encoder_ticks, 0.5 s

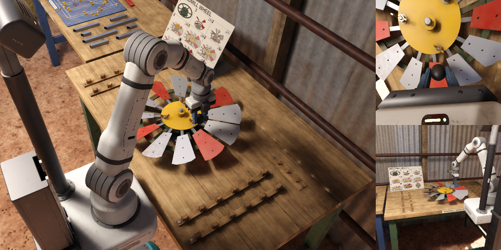R joints -23 25 113 -1 42 112, 502 182 149, 0 -1 -100, 100 2 0, 35. Torso joints 564. Base. Camera -79 -660 1202, 36 58 -73, 86 -51 2
1791,2329,3335,2041,2528,3322,35,564,0,0,2048

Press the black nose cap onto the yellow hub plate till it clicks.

1652,2392,3259,2049,2536,3327,0,564,0,0,2048
